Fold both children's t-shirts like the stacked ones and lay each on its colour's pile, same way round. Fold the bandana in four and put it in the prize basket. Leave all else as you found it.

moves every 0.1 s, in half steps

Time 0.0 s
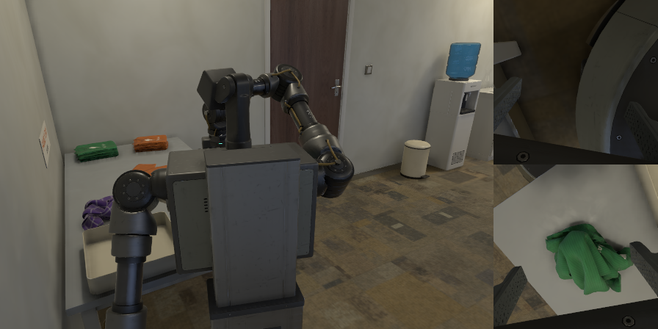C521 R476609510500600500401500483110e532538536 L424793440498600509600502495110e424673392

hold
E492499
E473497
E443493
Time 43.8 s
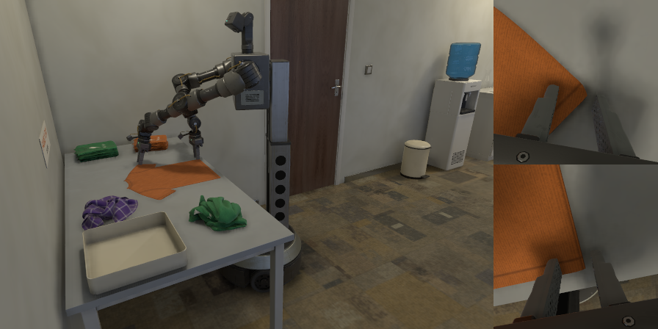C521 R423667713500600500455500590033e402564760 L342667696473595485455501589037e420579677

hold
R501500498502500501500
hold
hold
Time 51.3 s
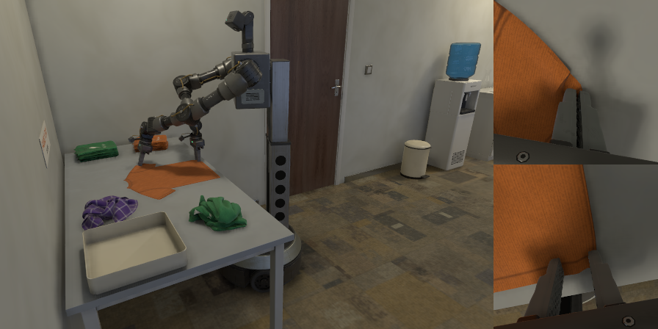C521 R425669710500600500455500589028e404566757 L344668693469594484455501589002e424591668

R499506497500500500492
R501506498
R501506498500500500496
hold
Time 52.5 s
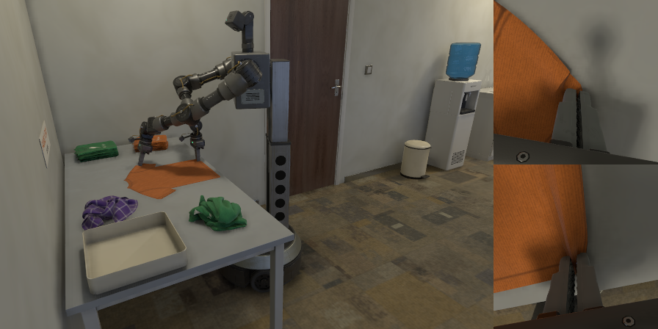C521 R426669709500600499455501589005e404567756 L344668693469594484455501589002e424591668

hold
hold
hold
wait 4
L501508498e491486504
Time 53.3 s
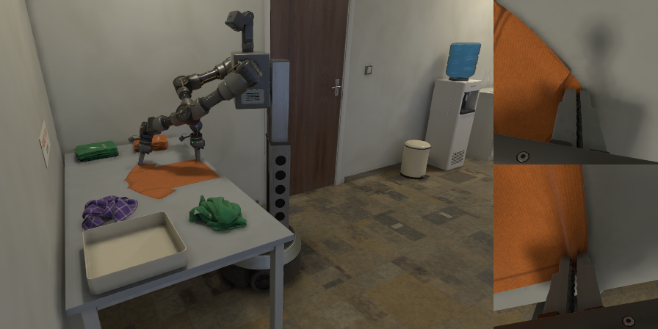C521 R426669709500600499455500589005e404567756 L344668693469594484455501589002e424591668

Le484472507
Le483466514
Le485464519
Le487462527
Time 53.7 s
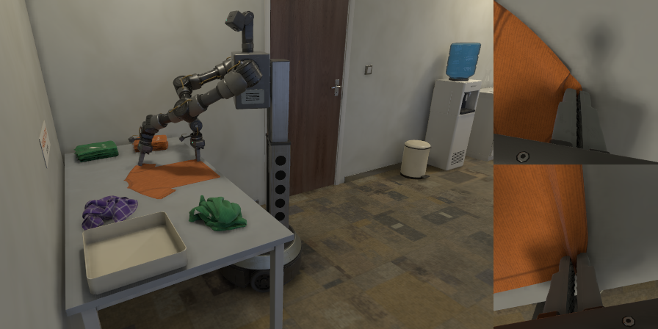C521 R426669708500600499455500589005e404567755 L344668693469594483455501589002e421585670

Le490462535
Le493462537
R501504498 L502506496
R501500498503500499500 L501498498501502498500e497496496
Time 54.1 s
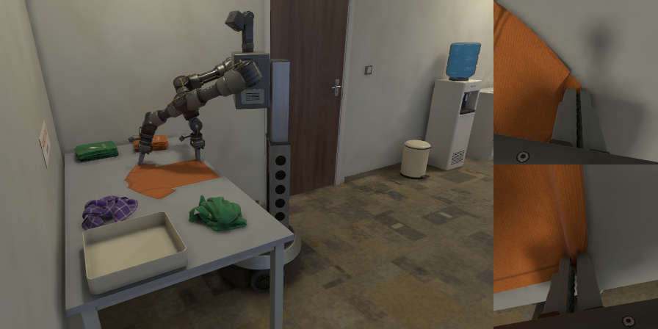C521 R426669708500600499455500589005e404567755 L344668693469594483455501589002e420578676

R501494498 L500478496507502499500e490510444
R502488496502500501500 L503456490514502503500
R503482495 L513440477517504502500
R507480492 L521436470519504503500
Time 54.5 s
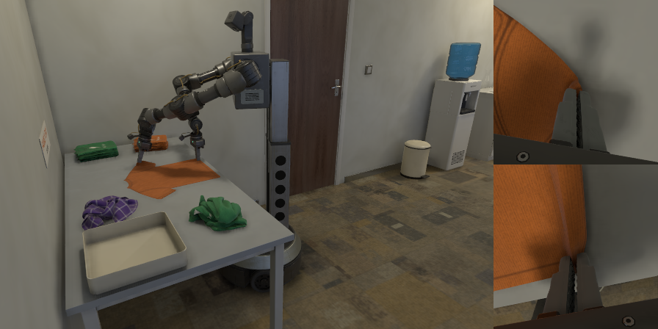C521 R426667708500600501455499589005e404565754 L344661692468594490457494590002e418581660

R508480490502500501500 L521432461519504503500
R509480487 L525436454520502504500
R510482482 L528444445520504504500
R511484481 L533452436518504505500e527518394
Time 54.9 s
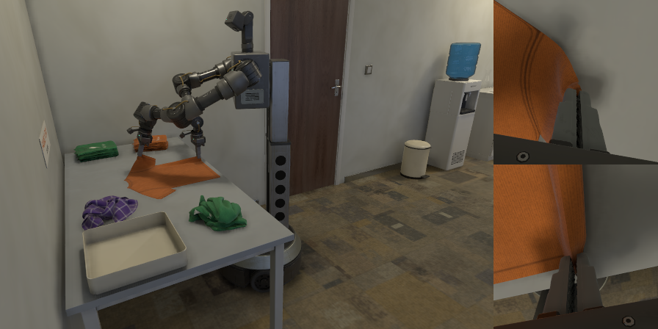C521 R428663705499600501455499589005e404563751 L349649683464593504459481589002e420586638

R511486481502500501500 L534458430518504505500
R512488479 L538464427518502505500
R512492479502500501500 L541472422520502504500e547512391
R514494475 L542480420519504506500e552498380
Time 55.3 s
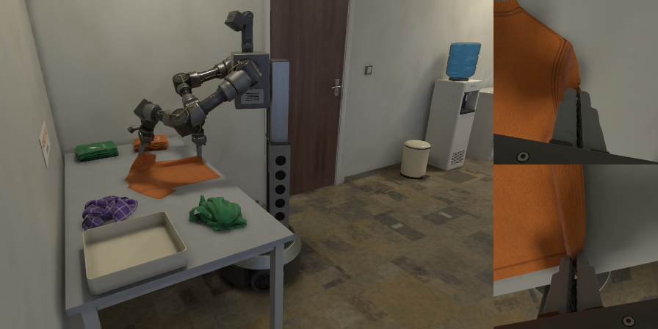C521 R429661702499600502455498589005e406562746 L355642671461591514461470587002e427589618

R514496475 L543492419519504506500e560490380
R512498475502500501500 L544502419518504505500e571500393
R513502477 L541512422520504504500e578512408
R512504479 L540520424520504504500e585518421
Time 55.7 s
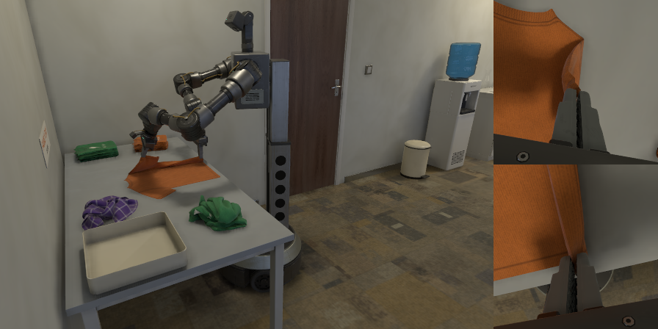C521 R432660697498600503455496589005e408562741 L364641654458587527465457583002e440589597

R512506479 L537528429519504506500e588526436
R511510481502500501500 L535536433518502508500
R510512482 L532546442518502508500
R508514486 L527550447519504506500
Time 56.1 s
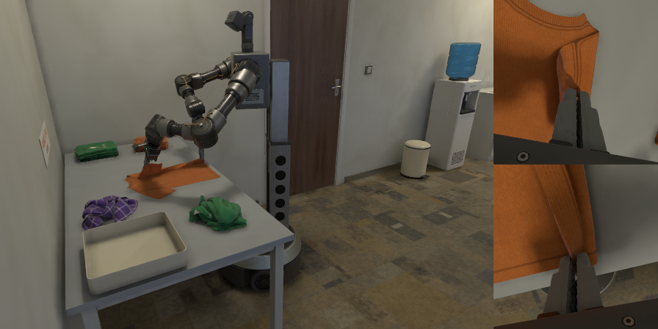C521 R434662693498600504455496589005e410563736 L370647642456581538468447578002e456594585

R507516488 L521556457518504505500
R505518491 L518562464518502505500
R503520495502500501500 L514568475517502507500
R502520496 L509566484517502507500
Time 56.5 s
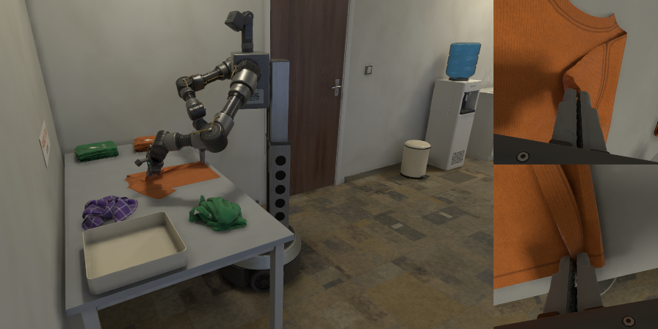C521 R435665691498600504455495589005e412566734 L374660633454573550473435571002e465598583

L506546494513502505500
L501520498
hold
hold
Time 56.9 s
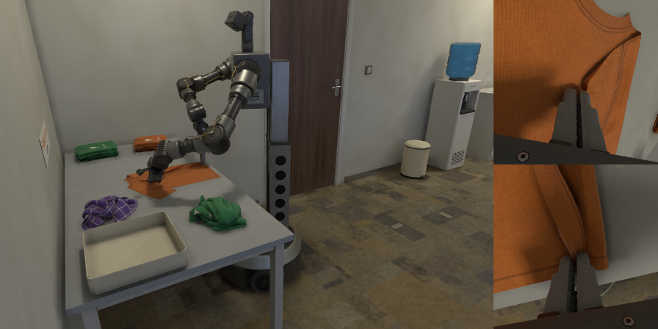C521 R435667690498600505455495589005e413567733 L375666631453569554475430567002e466601585

R500502500
hold
hold
hold
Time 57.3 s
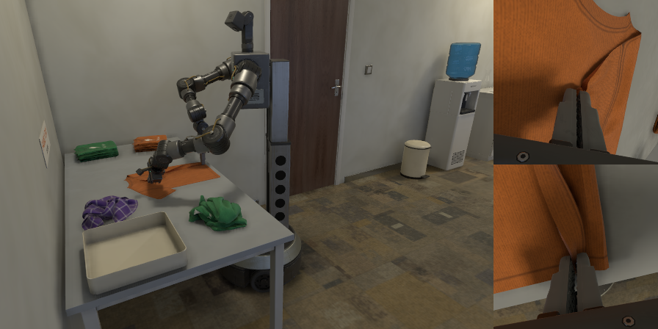C521 R435667690498600505455495589005e413567733 L375666632453569554475430567002e466601585

R503496499499500502519 L502492501500500500518
R505492496 L502488501
R506492489498500499500 L501488498
R508494486497500496500 L504492493
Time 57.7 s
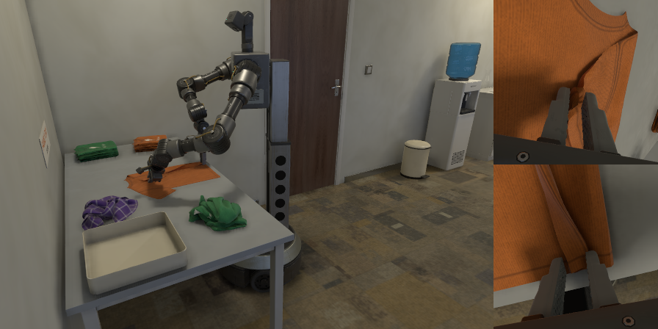C521 R436666690497600504455495589023e414567733 L375664632453569554475430567015e467600584

R511492481496500491500 L511484476
R512482479498500487500 L521474461498500499500
R509454484499500490500 L528452449491500495500
R500426496 L533438448484500491500
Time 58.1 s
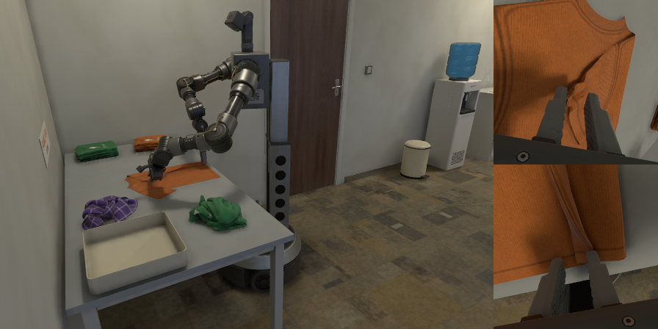C521 R438664686503600503455499589024e413565732 L378661627453570554474431568020e470596579

R480426519 L541436454474506493500
R457444540499500502500 L555448466469516494500
R444458551 L563458473469522494500
R440460554499500502500 L561458472469524494500
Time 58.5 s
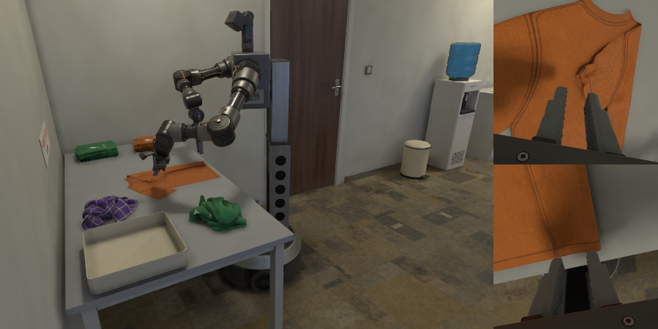C521 R433651690503600502455500589024e407555740 L387650618459581543476445580020e474586571

R444460551499500502500 L561460472470524492500
R444460551499500502500e471454564 L564460471470526493500
R444460551498500504500 L564460471473526492500e503444474
R441460552 L562458470473526492500e501434473
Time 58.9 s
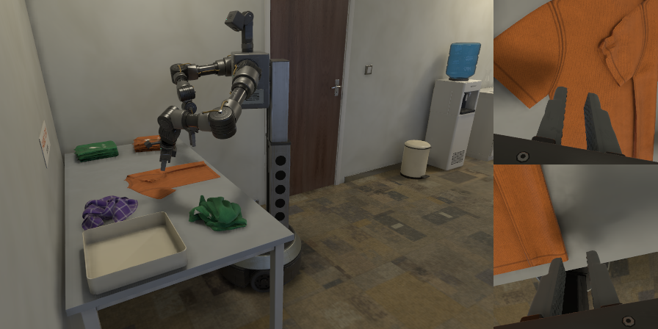C521 R422643700502600501455500589024e401547753 L399642612469590531489464593020e476576565

R442460550499500502500 L561458472472526489500e496430475
R446462548499500502500 L558462473475526488500e495436481
R465474531 L539476483484518491500e494460490
R486488513 L517490494
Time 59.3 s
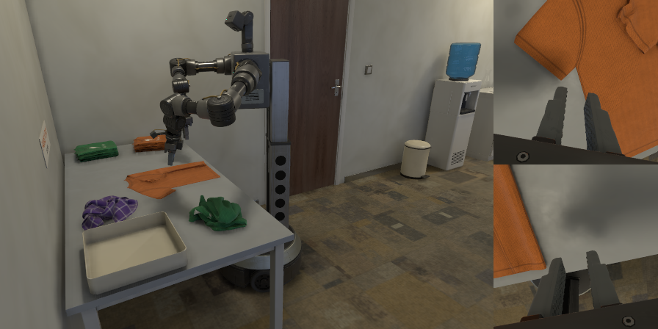C521 R410635711500600500455500589024e398540764 L411633606479596519504482598020e475564561

hold
hold
hold
B500500503
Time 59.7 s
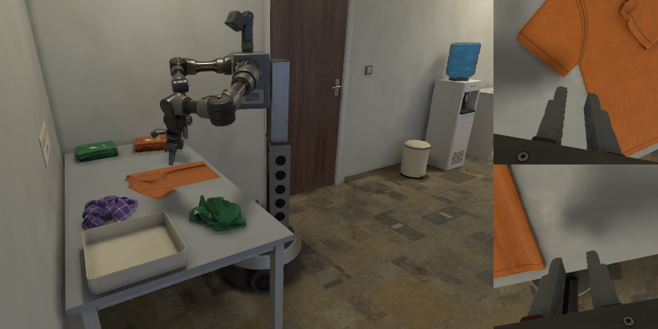C521 R410634710500600500455500589024e398540764 L412633606480596519505482598020e475564561

B500500510
B500500522
L502500497 B500500535
R502500497 B500500546
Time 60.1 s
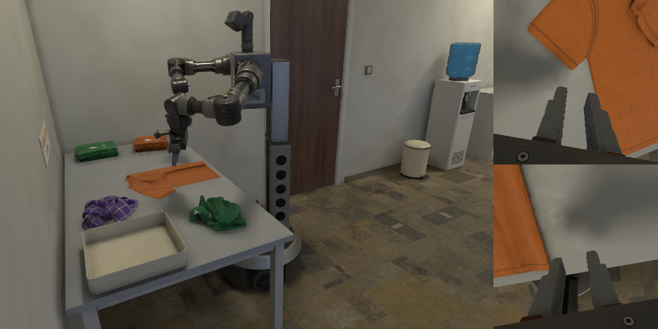C521 R410635705500600500450500587024e396540758 L417633601479596517499482598020e484564559

R502500497 B500500556
L503500499 B500500564
B500500571
L503498500 B500500577
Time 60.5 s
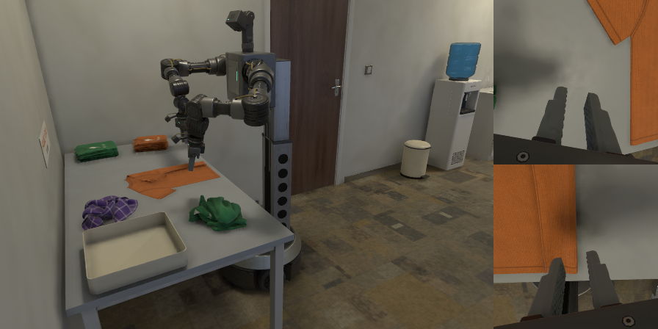C521 R414635686500600500436500577024e390540736 L440633585476596513482482597020e512564556

R501500499 B500500580
B500500582
B500500581
B500500580
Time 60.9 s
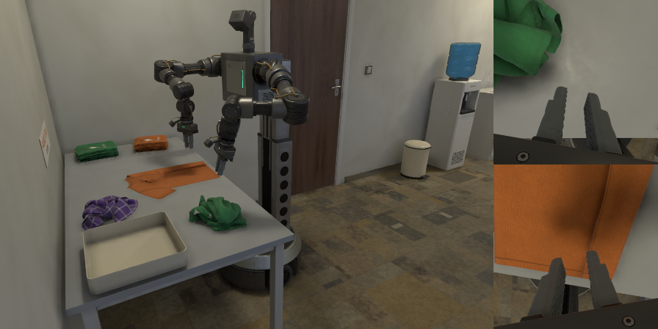C521 R422635666500600500421500562024e389540706 L468633572474596508462482591020e550564560

B500500578
B500500572
B500500564
B500500556
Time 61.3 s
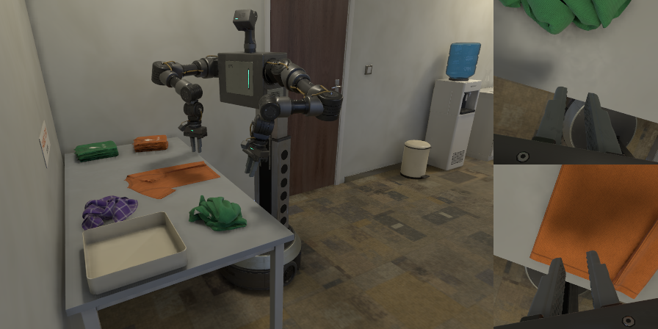C521 R436635646500600500409500541024e394540680 L503633565473596502442482579020e581564571

B500500547
L496500501 B500500536
R499500503 B500500523
L496500501 B500500512
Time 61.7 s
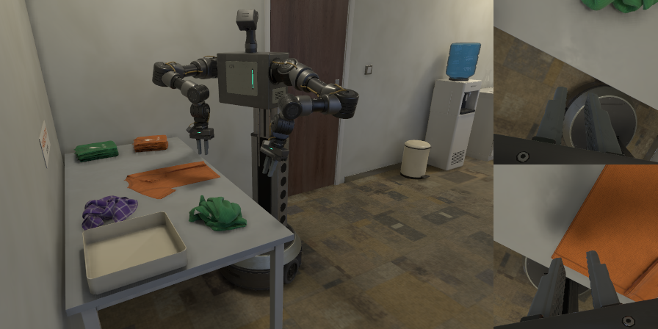C521 R445635637500600500405500531024e398540667 L520633565473596499434482572020e597564579

R497500503 L496498501
L496498501
hold
hold
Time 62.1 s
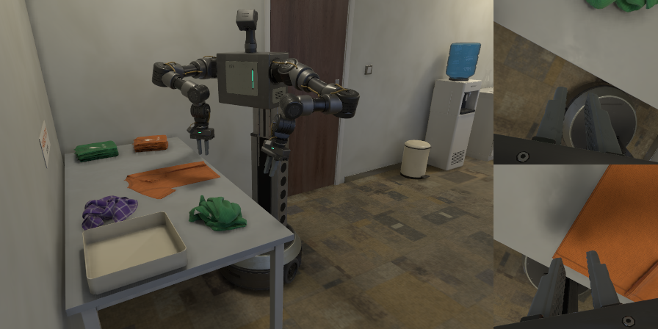C521 R445635637500600500405500531024e398540666 L520633565473596499433482572020e597564579

hold
E496500
E477500
E445500
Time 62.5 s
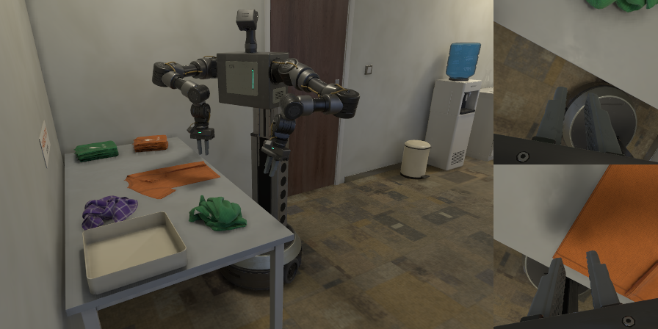C521 R445635637500600500405500531024e398540666 L520633565473596499433482572020e597564579

E411500
E388500
E384500
E399500
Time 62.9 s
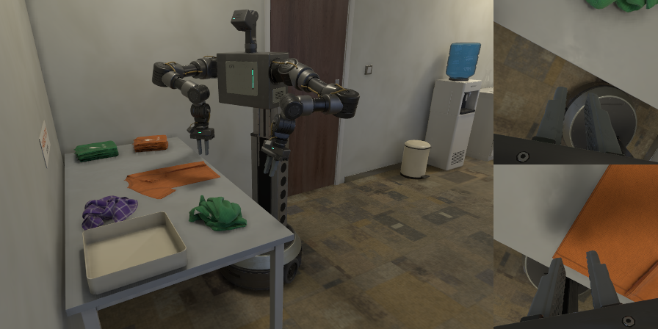C521 R445635637500600500405500531024e398540666 L520633565473596499433482572020e597564579

E431500
hold
hold
hold
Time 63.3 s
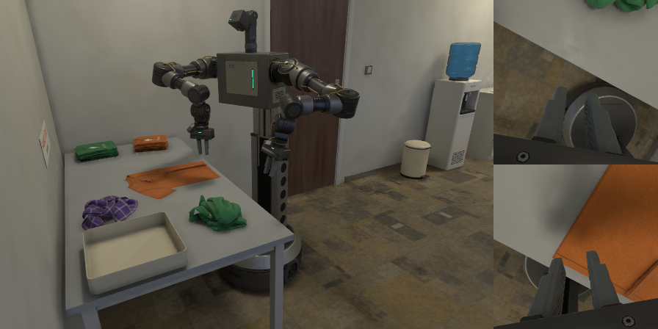C521 R445635637500600500405500531024e398540666 L520633565473596499433482572020e597564579

hold
hold
hold
R494504495499514502506 L492504511496512499507e495498496
R487508488499530502500 L482508521494524498500e484498491
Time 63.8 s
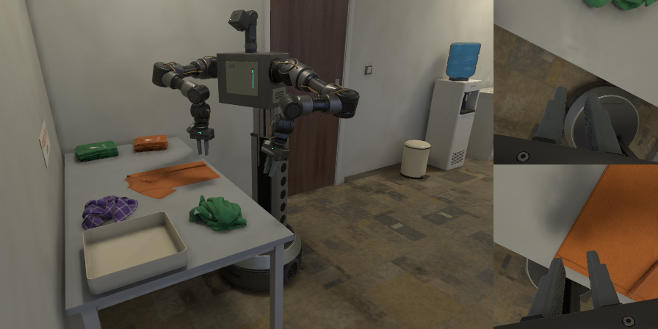C521 R444635637499600500407500536025e398540666 L519634566473596498437483575020e597564579

R483510485499538502500 L477510528492532497500e478494486
R482508484499538502500 L477508528491534496500e473494485
R483510485498538503500e504498498 L477508528491534496500e473494485
R483508485498540503500e506488495 L477510528492532497500e475494487
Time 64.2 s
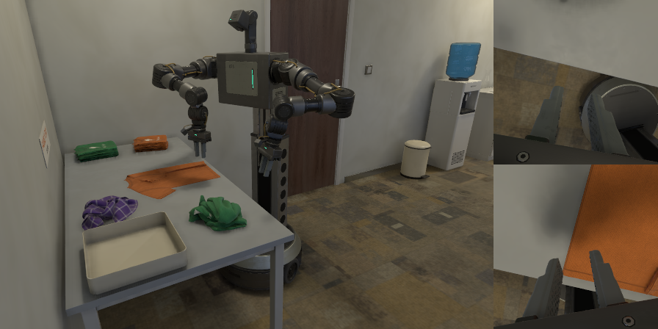C521 R441637634498600499419499559030e398542667 L515636572475597499455490589027e592563576

R483510485496538502500e505492496 L479510529492532497500e473492485
R483508483496538502500 L480510527492532497500e473492485
R483510485496538502500 L477510528492532497500e471494486
R483508485496538502500 L477510528492532497500e468494486
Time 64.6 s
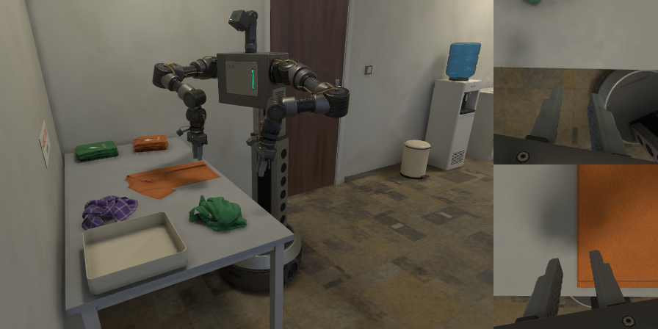C521 R438639631496600498437499578030e399542666 L511638577477597499475495597027e587561574

R483510485496538502500 L477510528492532497500e467500488
R483510483496538502500 L479510529492534497500e467500488
R485510484497538500500 L479508529492534497500e465496487
R483508485497538500500 L479510529492532497500e464498488
